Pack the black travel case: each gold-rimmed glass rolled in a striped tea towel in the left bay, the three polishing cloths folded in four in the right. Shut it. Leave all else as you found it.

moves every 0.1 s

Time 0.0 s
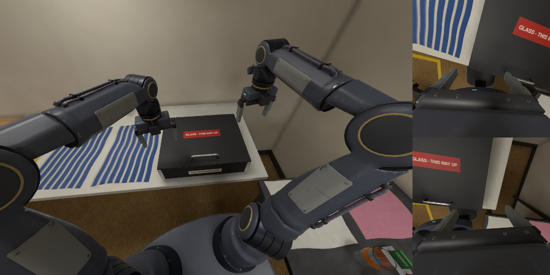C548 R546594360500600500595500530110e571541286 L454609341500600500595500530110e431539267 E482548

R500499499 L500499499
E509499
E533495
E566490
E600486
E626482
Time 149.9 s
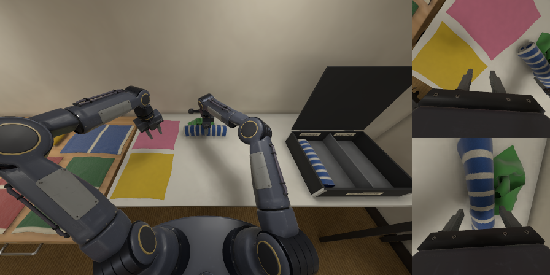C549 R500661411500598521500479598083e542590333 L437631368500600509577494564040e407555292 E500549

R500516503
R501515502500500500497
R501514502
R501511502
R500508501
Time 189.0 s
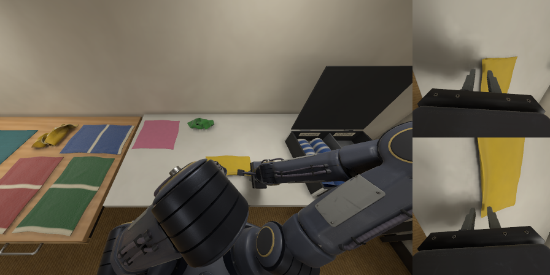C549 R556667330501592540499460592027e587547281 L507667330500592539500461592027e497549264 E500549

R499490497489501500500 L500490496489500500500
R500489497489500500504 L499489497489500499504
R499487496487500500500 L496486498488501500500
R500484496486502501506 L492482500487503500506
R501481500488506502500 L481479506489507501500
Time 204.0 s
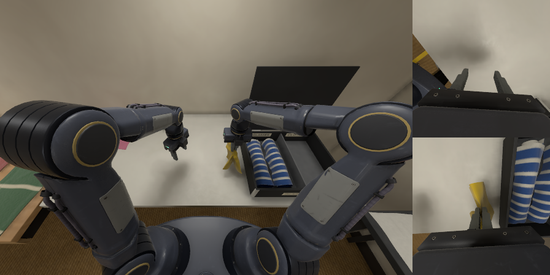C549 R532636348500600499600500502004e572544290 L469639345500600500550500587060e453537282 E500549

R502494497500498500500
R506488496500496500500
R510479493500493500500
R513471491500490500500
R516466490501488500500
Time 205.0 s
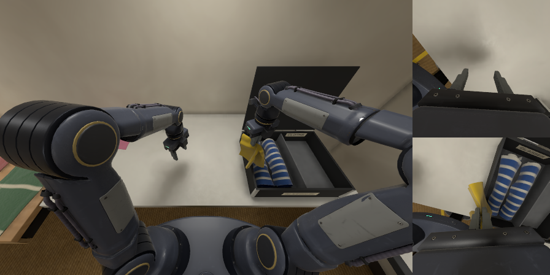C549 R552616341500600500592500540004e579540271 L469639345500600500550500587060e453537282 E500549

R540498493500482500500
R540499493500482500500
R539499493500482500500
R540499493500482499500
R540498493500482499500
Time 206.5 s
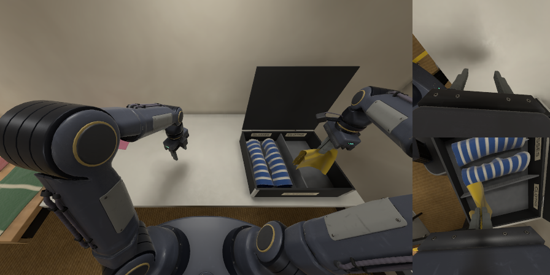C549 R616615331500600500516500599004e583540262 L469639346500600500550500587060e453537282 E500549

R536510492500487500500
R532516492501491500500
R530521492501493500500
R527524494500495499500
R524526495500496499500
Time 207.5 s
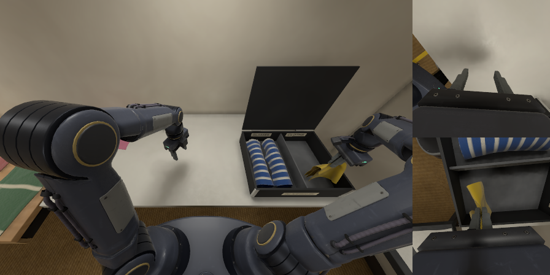C549 R637636328499600500500500600004e592546271 L469639345500600500550500587060e453537282 E500549

hold
hold
hold
hold
hold
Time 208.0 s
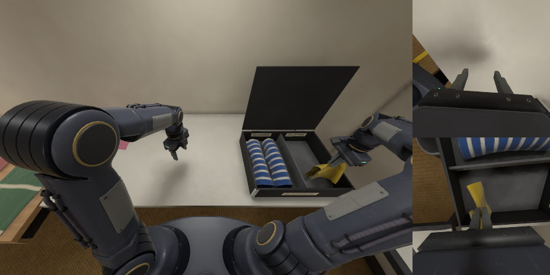C549 R637636328500600500500500600004e592546271 L469639345500600500550500587060e453537282 E500549

R499498499
hold
hold
hold
hold
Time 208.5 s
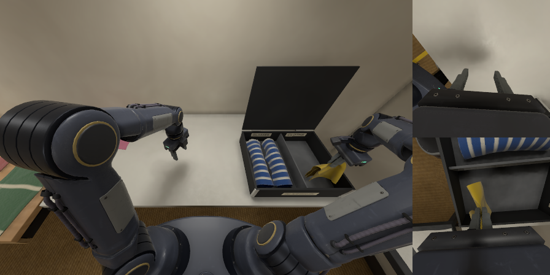C549 R637636328500600500500500600004e592546271 L469639345500600500550500587060e453537282 E500549

R499502502
R499505505
R499510509
R499513513
R499514515
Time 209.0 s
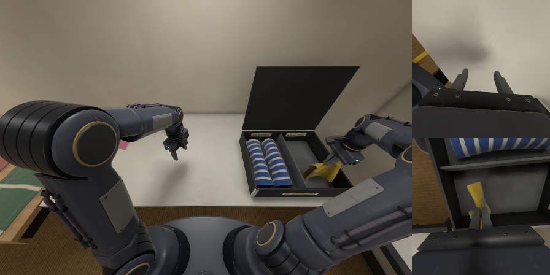C549 R637641333499600500500500600004e594549275 L469639345500600500550500587060e453537282 E500549

R499514516
R499514517
R498514519
R498514520
R499513520
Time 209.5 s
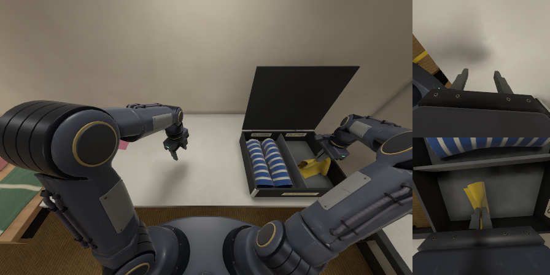C549 R637649343499600500500500600004e597554283 L469639345500600500550500587060e453537282 E500549

R499513520
R499514520
R499514519
R499513519
R499512519
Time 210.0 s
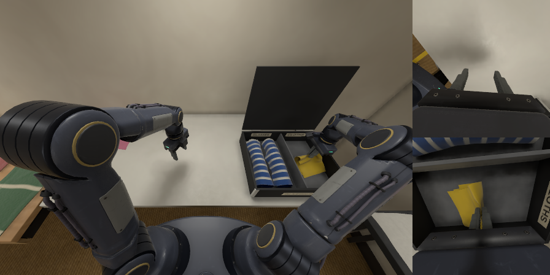C549 R637657354499600500500500600004e600562293 L469639345500600500550500587060e453537282 E500549

R499512519
R499512518
R499512518
R499511516
R499510515
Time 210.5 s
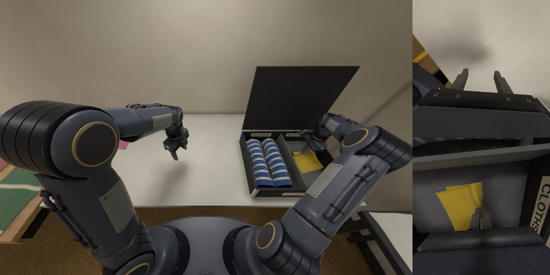C549 R637664363499600500500500600004e602571301 L469639345500600500550500587060e453537281 E500549

R499509515
R499508514
R499506510
R499503506
R499501503
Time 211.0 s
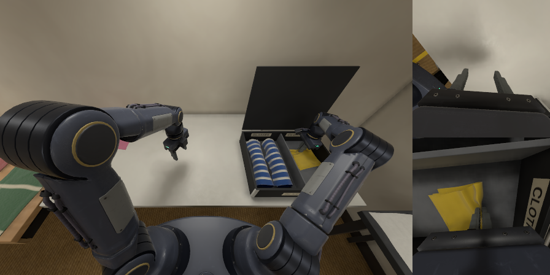C549 R637667369500600500500500600004e602577306 L469639345500600500550500587060e453537281 E500549

hold
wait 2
R500500500500500499504
R500499502500500500514
R499499504
R499500505501500500523
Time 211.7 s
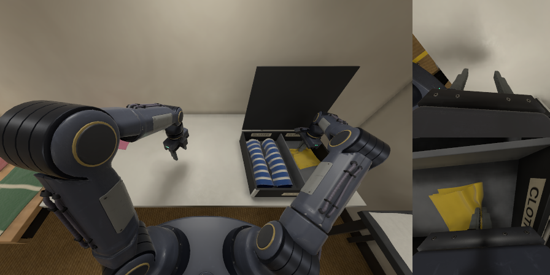C549 R637667370500600500500500600004e602578307 L469639345500600500550500587060e453537281 E500549

R499499505
R499498505500500499519
R499497506
R499496505500500500500
R499490503
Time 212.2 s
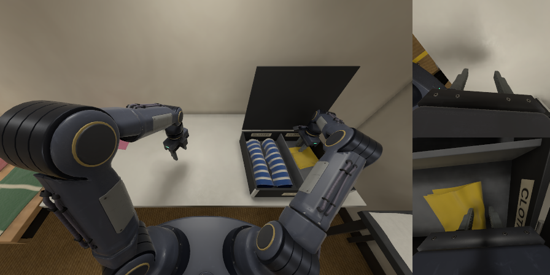C549 R637667374500600500500500600035e601581309 L469639345500600500550500587060e453537281 E500549

R499483502
R498477500
R497475498500500500503
R494470493
R490466489500500500505
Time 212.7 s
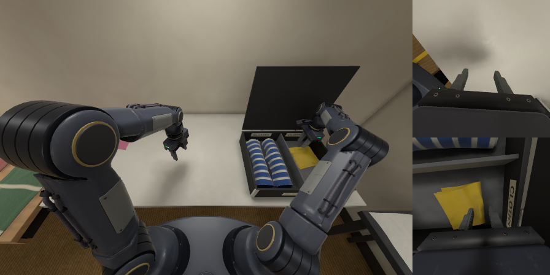C549 R636657374500600500500500600035e599575307 L469639345500600500550500587060e453537281 E500549

R485462486
R481461485
R475469485
R466477485
R458487486
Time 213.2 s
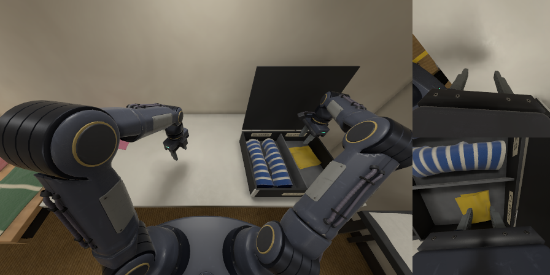C549 R626640367500600500500500600040e593559297 L469639345500600500550500587060e453537281 E500549

R453492486
R450495486
R449495486
R449495486
R450495486
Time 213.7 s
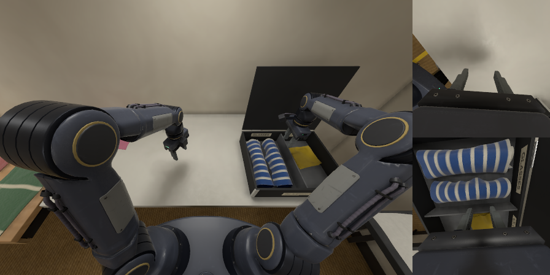C549 R601636360500600500500500600040e585549288 L469639345500600500550500587060e453537282 E500549

R450495486
R450495486
R450495486
R451495486
R451495486
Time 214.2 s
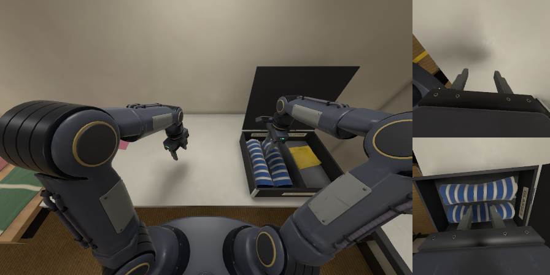C549 R572634353500600500500500600040e579543281 L469639345500600500550500587060e453537282 E500549

R450495486
R450496486
R451496486
R450495486
R452495486
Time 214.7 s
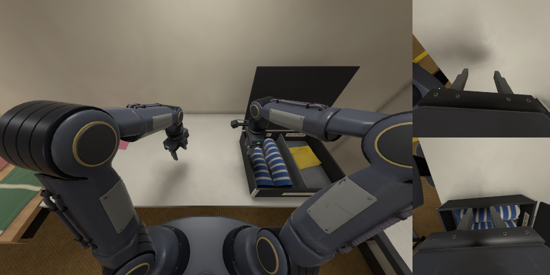C549 R548632346500600500500500600040e574541280 L469639345500600500550500587060e453537282 E500549

R461496489
R472498492
R486499495
hold
hold
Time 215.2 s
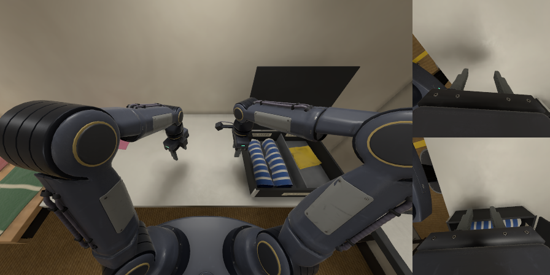C549 R533631342500600500500500600040e571540282 L469639345500600500550500587060e453537282 E500549

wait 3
R500500500
hold
hold
R500499499
hold
L499500499
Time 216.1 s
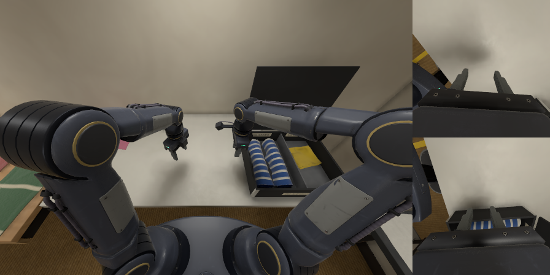C549 R533631343500600500500500600040e571541282 L469639345500600500550500587060e453537282 E500549

L493501501501502500500
L484502504502504501504
L471505508503506502500
L461507511503509502508
L454509513504511502500
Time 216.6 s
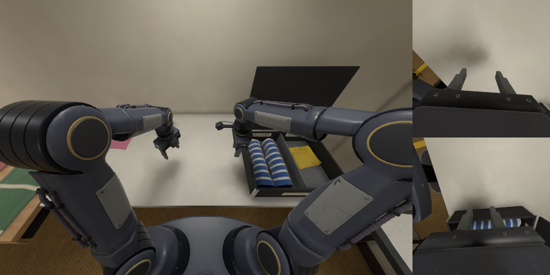C549 R533631343500600500500500600040e571541282 L458641349498600503557498582068e449538283 E500549

L451509514505512503503
L452509513505511503500
L452509514505511503504
L451510515505512503500
L450509515504512503503
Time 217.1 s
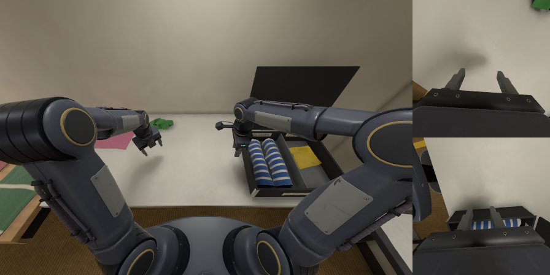C549 R533631343500600500500500600040e571541282 L430647358495599513575495565078e439540288 E500549

L451509514504511503500
L451509514505511503503
L452509514505512503500
L451509515505512503504
L451509515505512503500
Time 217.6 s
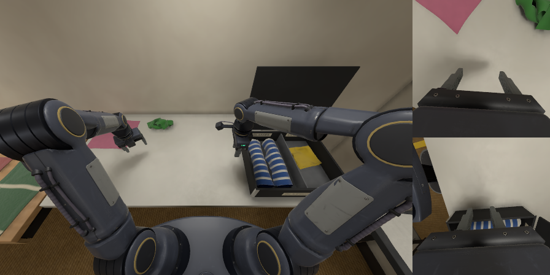C549 R533631343500600500500500600040e572541282 L404653366495597522588494548085e428546294 E500549

L451509514505512503503
L451508514505511503500
L452508514505511503503
L453508515505512503500
L453509514505512503504
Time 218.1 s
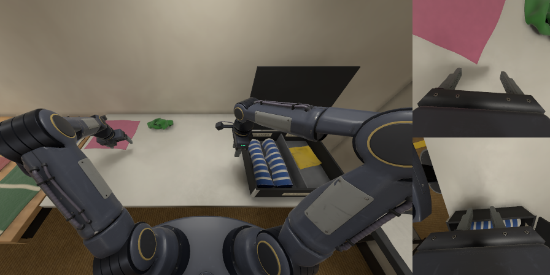C549 R533631343500600500500500600040e572541282 L377658375496595531596496527095e413556299 E500549

L451509514505512503500
L453508514505511503503
L452508515505511503500
L454509514505511503500
L462510511505510502500
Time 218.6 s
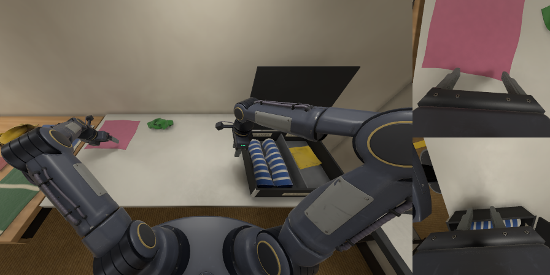C549 R534631343500600500500500600040e572541282 L352663383499592540600499506098e397572303 E500549

L470511509504508502500
L482512506
L492513502501502501503
L498513500
L500512499
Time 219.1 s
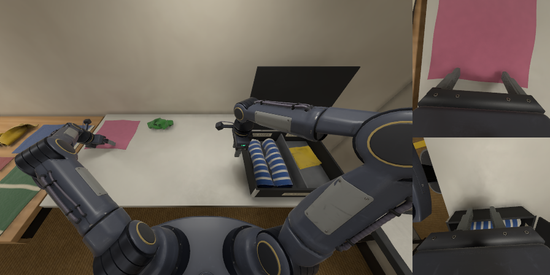C549 R534631343500600500500500600040e572541282 L345671385501591542600500500098e390584305 E500549

L501509500
L501505499500500500503
L502502499
L502501499500500500497
hold
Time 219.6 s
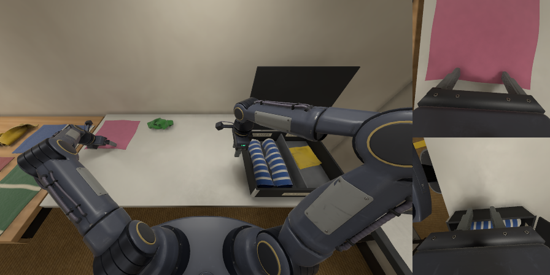C549 R534631343500600500500500600040e572541282 L345672385500591542600500500098e390585305 E500549

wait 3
L501501493499500500500
L501501487498500500503
L501501484498500500500
L501501483498500500500
L501502482497499500500
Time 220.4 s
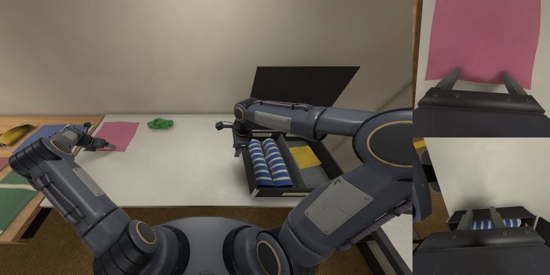C549 R534631343500600500500500600040e572541282 L345673380500591541600500500101e389582303 E500549

L502501480497499500497
L503502479496499500500
L503502478496499500500
L505502478496498500508
L507501477497497500500
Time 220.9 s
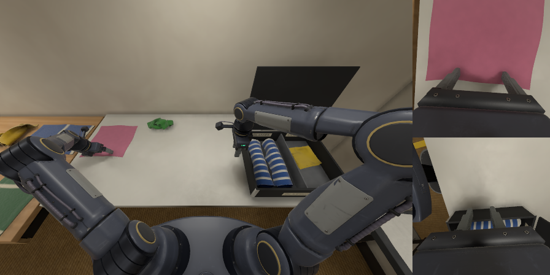C549 R534631343500600500500500600040e572541282 L346673371499593536600500501098e390576299 E500549

L509502477496495499500
L510502476496494500500
L513502477496494500500
L515502477496493499500
L516502477495492499500
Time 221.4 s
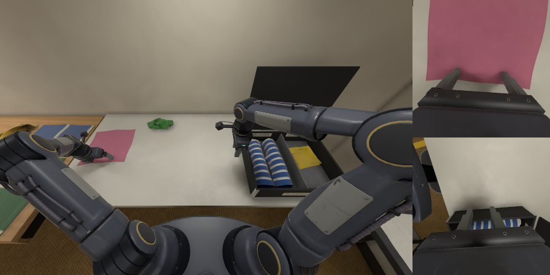C549 R534631343500600500500500600040e572541282 L351673359496595530599500512099e394568295 E500549

L519502477495490499500
L522501479496489499500
L523502481496489499500
L525502483495487498500
L527501485495486498500
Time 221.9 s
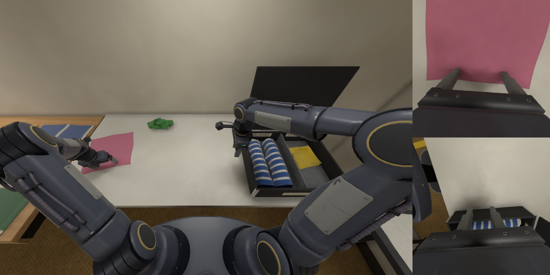C549 R534631343500600500500500600040e572541282 L361673350493597522595500532099e402560295 E500549

L530502487495485498500
L531502489496485498500
L532502492496484497500
L532502495496483497500e526494514
L534502497496482497500
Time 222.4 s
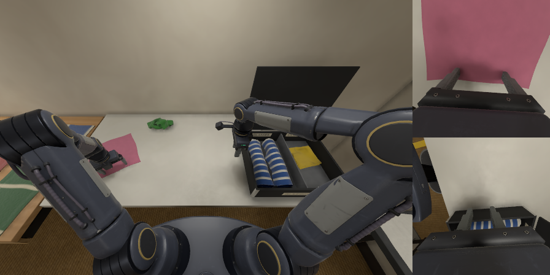C549 R534631343500600500500500600040e572541282 L377673346491599513582500557099e414555299 E500549

L534502498496483496500
L534502498496483496500
L534502499496484496500
L534502499497485496500
L534502499497485496500
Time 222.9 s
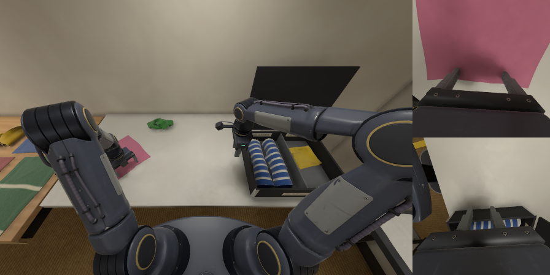C549 R533631343500600500500500600040e571541282 L392673345494600505564500577099e426553304 E500549

L534501498497486495500
L534501499498487495500
L534501498498488497500
L535501498499488498500
L535501499500489499500
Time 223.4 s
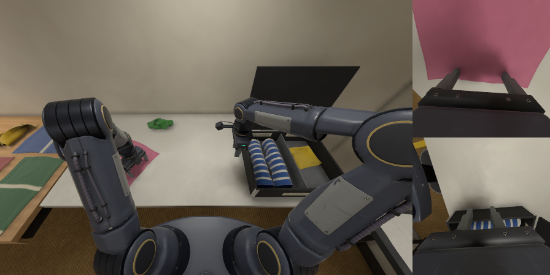C549 R533631343500600500500500600040e571541282 L411673345500600500543500590099e435551306 E500549

L533501499500490500500
L533501499500491500500
L532501499500491499500
L532501498500492499500
L531501499500492500500
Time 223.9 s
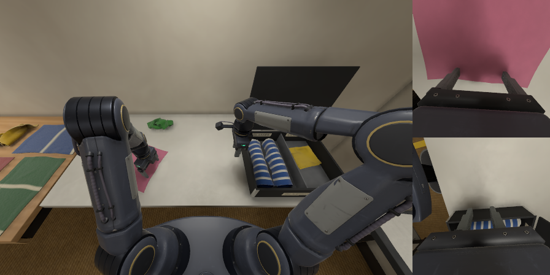C549 R533631343500600500500500600040e571541282 L425673345500600500528500596099e446550305 E500549

L531501499500493500500
L531501498500493500500
L530501498500494500500
L530501499500494499500
L529501499500495499500
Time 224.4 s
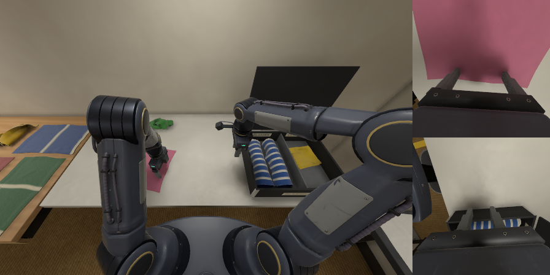C549 R533631343500600500500500600040e571541282 L441673345499600500517500599099e457549304 E500549

L527501499500495500500
L526501498500495500500
L526501498500495500500
L525501498500496500500
L525501499500497499500
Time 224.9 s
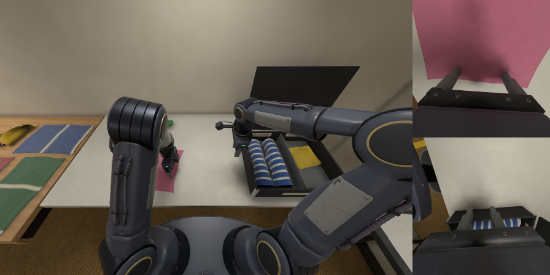C549 R533631343500600500500500600040e571541282 L455673345499600500508500600099e467550302 E500549

L523501499500497499500
L523501499500497500500
L522501499500497500500
L521501499500497500500
L520501499500497499500
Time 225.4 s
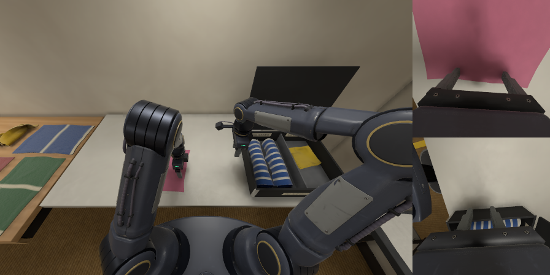C549 R533631343500600500500500600040e571541282 L466673345500600500503500600099e475551300 E500549

L519501498500498499500
L518501498500498500500
L516501498500498500500
L515501499500498500500
L513501499500498500500
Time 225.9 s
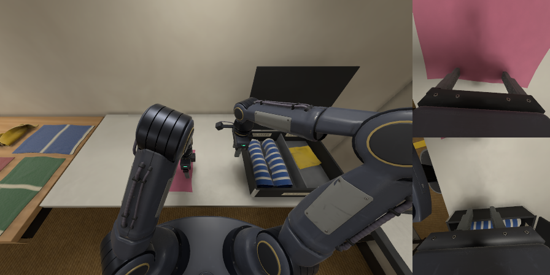C549 R533631343500600500500500600040e571541282 L476673345500600500499500600099e480552298 E500549

L509501499
hold
hold
hold
L500498499
L499494499500500500490
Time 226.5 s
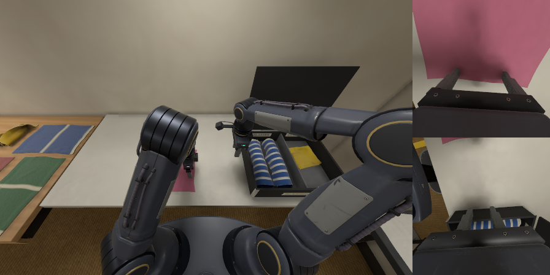C549 R533631343500600500500500600040e571541282 L478673345500600500498500600099e482552297 E500549

L496484499500500500490
L492474498500500500460
L487466498500500500466
L484461499500500500465
L486466499
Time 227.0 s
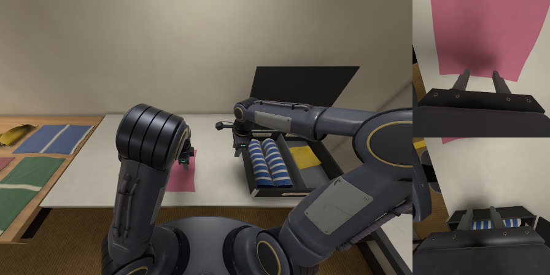C549 R533631343500600500500500600040e571541282 L474661345500600500498500600054e476545289 E500549

L490476499
L494488499
hold
L500499499
hold
